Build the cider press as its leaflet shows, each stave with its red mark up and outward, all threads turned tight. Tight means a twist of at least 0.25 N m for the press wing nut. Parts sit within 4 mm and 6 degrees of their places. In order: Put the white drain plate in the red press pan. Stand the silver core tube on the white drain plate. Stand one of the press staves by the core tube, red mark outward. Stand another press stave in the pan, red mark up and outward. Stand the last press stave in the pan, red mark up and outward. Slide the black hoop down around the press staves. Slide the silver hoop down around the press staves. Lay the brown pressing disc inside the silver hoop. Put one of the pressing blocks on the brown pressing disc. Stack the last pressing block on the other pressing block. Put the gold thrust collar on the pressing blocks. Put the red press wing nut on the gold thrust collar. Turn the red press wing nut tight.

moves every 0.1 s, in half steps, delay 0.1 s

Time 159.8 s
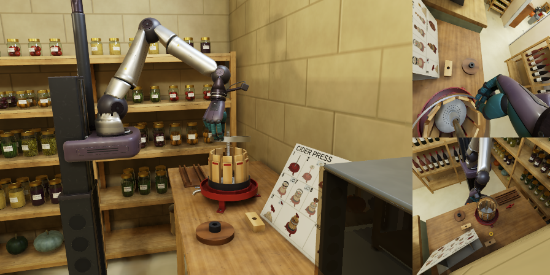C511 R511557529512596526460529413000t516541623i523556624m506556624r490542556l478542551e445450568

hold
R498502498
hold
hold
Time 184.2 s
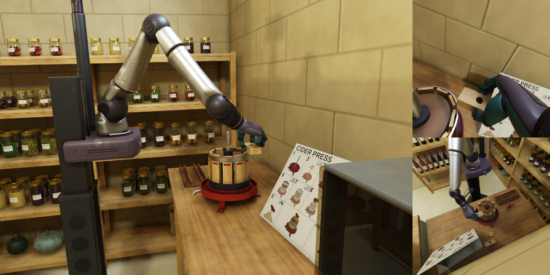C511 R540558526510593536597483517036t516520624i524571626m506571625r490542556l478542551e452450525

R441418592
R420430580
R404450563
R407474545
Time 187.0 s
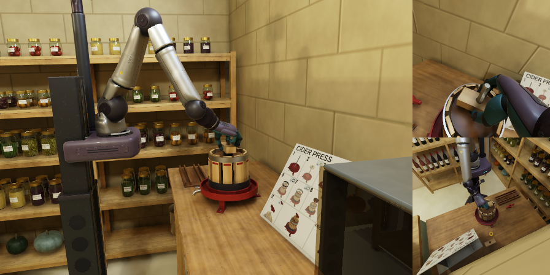C511 R520567546508592538597484518042t516517625i524575626m506574625r490542556l478542551e449448528

Rt500496500i500506500r500499504l501498505
R498498498r500498507l500499504
R498494498r500500504l500499503
R498470498r500501503
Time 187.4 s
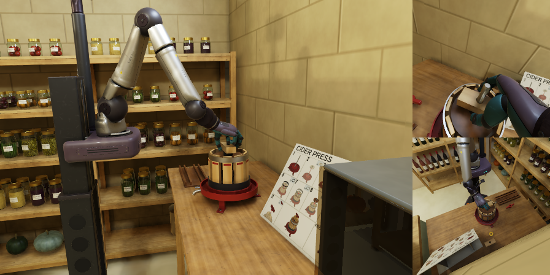C511 R520567546508592538597484518053t516513625i524581626m506580625r490541562l478540556e449447528

R500440500r500500502l500500502
R504402504500500496500r500500502l500500502
R514380506500500490500
R544392515501500474500r500499501l501500502
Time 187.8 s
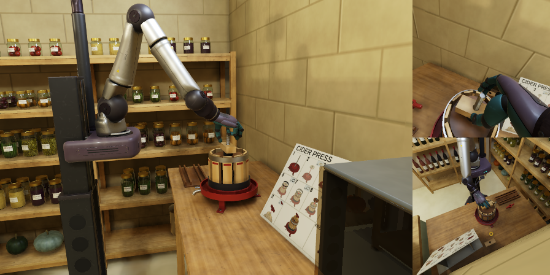C511 R521553547510592538597482518053t515513625i524581626m506580625r490541565l478539558e437442532

R577426524501502460500r500499501
R603488523499502454500
R616540511495504458500
R614580495491508468500
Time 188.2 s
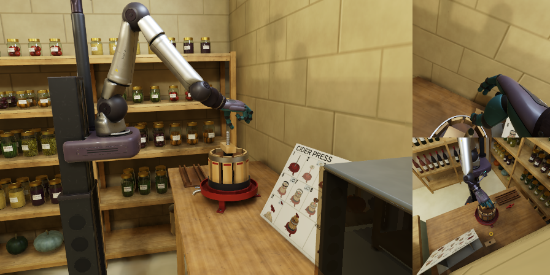C511 R537546551532587537590460518053t516513625i524581626m506581625r490541566l479539559e443444532

R608598485487510480500
R601608479480510489500
R595612475478510499500
R591616473474512507500
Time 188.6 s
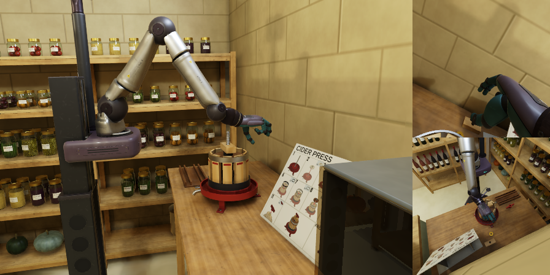C511 R556564547540587527587454517053t516513625i524581626m506580625r490541566l479539559e464458532

R589618473472512515500
R587620474469510523500
R585620476467508529500
R583622480465508533500
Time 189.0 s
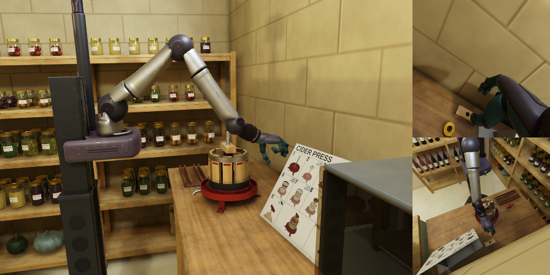C511 R572585542530595509593469519053t516513625i524581626m506580625r490541566l479539559e478474535

R580622484463506535500
R572618486463504535500
R564610484467504533500
R540586485477504523500
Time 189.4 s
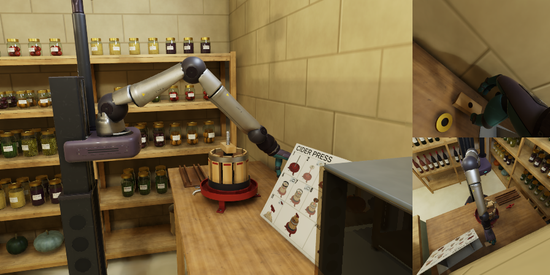C511 R586608540507599486598496521053t516513625i524581626m506580625r490541566l479539559e488497525

R518562491
R502534496
R498516498
hold
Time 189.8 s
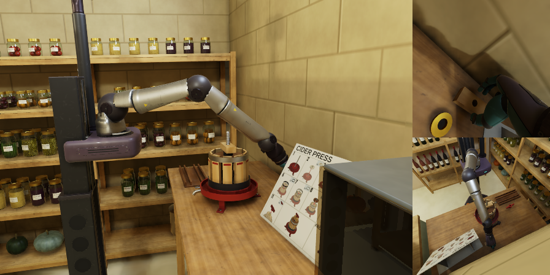C511 R587614538503599483598500520053t516513625i524581626m506580625r490541566l479539559e491507524

hold
hold
R498514500500498500500t499505500i500495500m500495500
R498530500500496500500t500504500i500498500m500498500
R498538500t500504500i500496500m500496500
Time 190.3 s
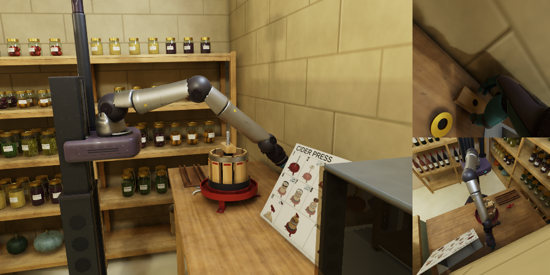C511 R587615538504598483598500521048t515515625i524578626m506578625r490541566l479539559e491509523

R498532500t500504499i500497499
R498518500t500500499i500499500m500499500
Rt499500500i500499500
Rt500499500
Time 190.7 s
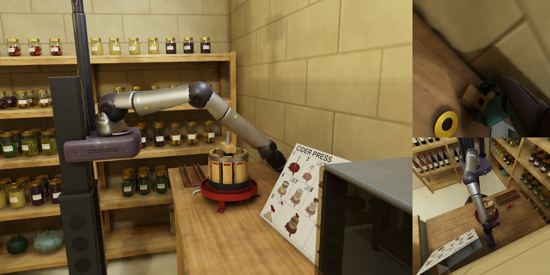C511 R587621538504599483598500522043t515518624i524576625m506576625r490541566l479539559e492513524

Rt500504501i500494500m500495500
hold
Rt500504500i500494500m500495500
Rt500501500i500498500m500499500
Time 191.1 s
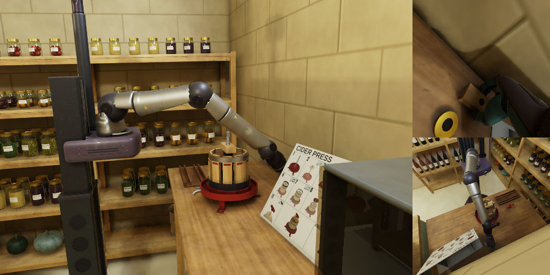C511 R587621538504599483598500522037t515519625i524571626m506572625r490541566l479539559e492513524

Rt500507499i499497499m500498499
Rt501512498i499495499m500496499r500500497l500500498
R498496500t501515497i499493498m500494498
R498476500r500500497l501500497
R494452500t501514497i499492498m500493498r500500497
R484418502l501501498
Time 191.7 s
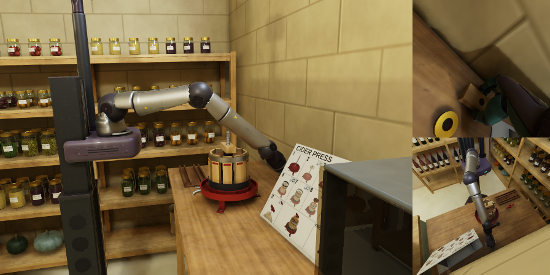C511 R587619538504599483598500522035t515521624i524571625m506572625r490540562l479539557e491510524

R468394503r500500497l500500498e476400493
R452380507e464380497
R436378506500502500500r500501497l500500498e454372503
R426382508e444372508
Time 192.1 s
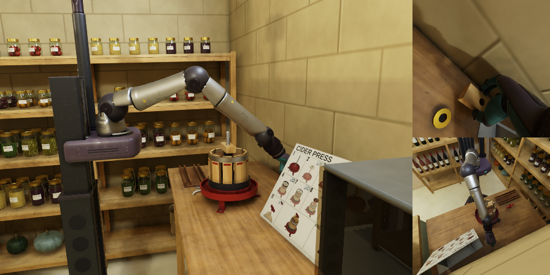C511 R582601539504599483598499522035t515521624i524571625m506571625r490540559l479539554e485490524

R420384510500502502500e436378510
R414388512r499501498l500501498e428386508
R412390511498502502500e420392506
R408394511
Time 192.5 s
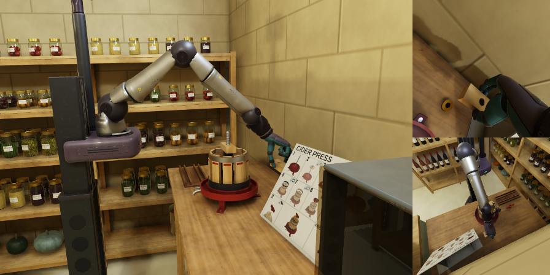C511 R566579541504598483598499520035t515521624i524571625m506571625r490542557l478541552e473468526

R406396511
R402398513
R400400513500502502500r500501499l500501499
R398402513
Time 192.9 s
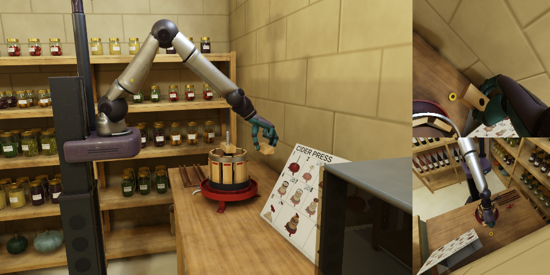C511 R550561543504598483598499519035t515521624i524571625m506571625r490542556l478541551e456452527

R396406515
R392412515
R392420515
R398446513
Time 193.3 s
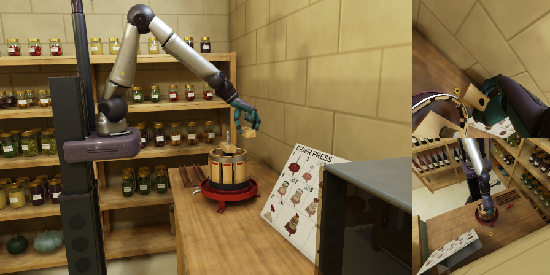C511 R534547545504598483598499519035t515521624i524571625m506571625r490543555l478542551e434441529

R412476511
R442506506
R470520503
R490520500
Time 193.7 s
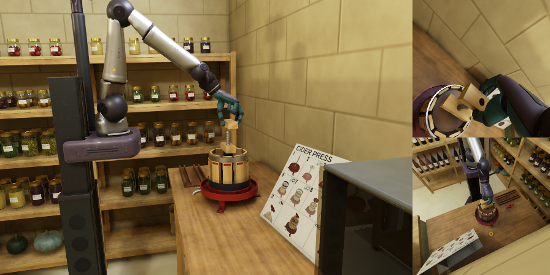C511 R520543547504598482598500519035t515521624i524571625m506571625r490543555l478542551e424438532

hold
hold
hold
hold
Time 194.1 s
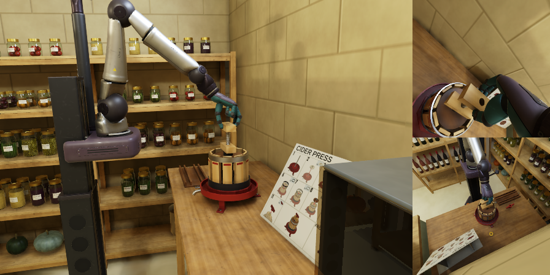C511 R520545547503598482598500519035t515521624i524571625m506571625r490543555l478542551e425438532

R498508498500500498500
R498520498
R498540500
R498554500e540510515
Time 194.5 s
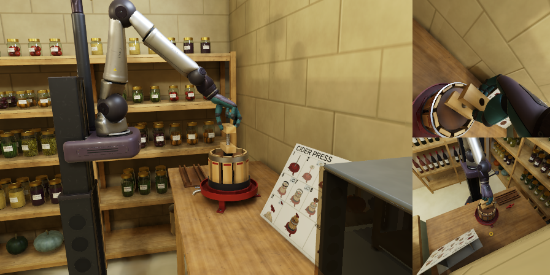C511 R520549547504598482598499519035t515521624i524571625m506571625r490543555l478542551e427439533

R498560500e543510525
R498556500e541510537
R498542500e533508539
R496530500e523506533
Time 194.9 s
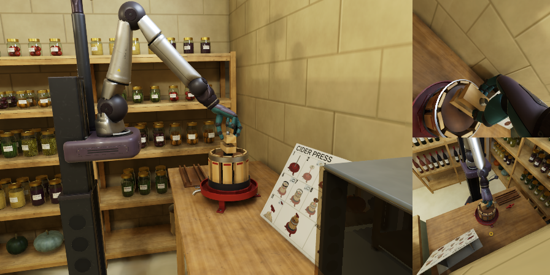C511 R520559548504598482598500519035t515521624i524571625m506571625r490543555l478542551e434440538

R496516498
hold
hold
hold
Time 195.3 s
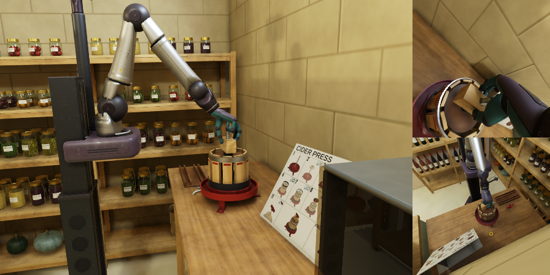C511 R520561548504598482598500519036t515521624i524571625m506572625r490543555l478542551e436441541

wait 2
Rt502511498i500494499m500495499
Rt501504500i500498500m500498500
Rt500499500i500501500m500501500
Rt500497500i500503500m500503500
Rt500495500i500505500m500505500
Rt500493500i500508500m500508500r500499504l501498504
Rt500495500m500506500l500499503
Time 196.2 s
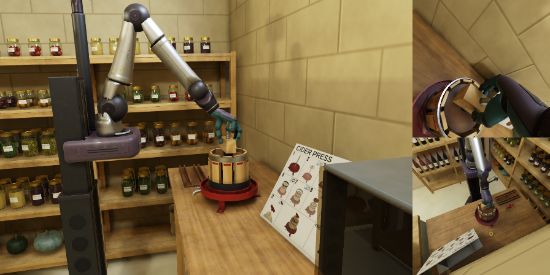C511 R520561548504598482598500519047t515515625i524577626m506577626r490542556l478541551e436441541

Rr500498507l501498506
Ri500501500r500499503l500499503
Rr500500502l500500502
R498496498r500500502l500500502
